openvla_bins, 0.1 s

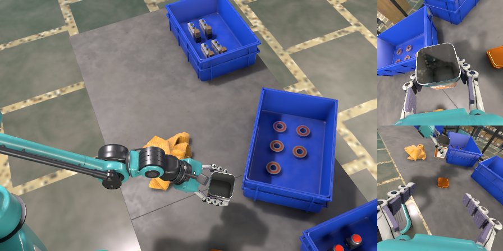R -8 437 867, 29 -37 88, 94 26 -21, 116. L 103 184 1109, 77 35 54, -19 92 -34, 68. Camera 2035, -5 -57 -82

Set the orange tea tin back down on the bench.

128 128 128 128 128 128 255 132 138 135 117 128 124 132
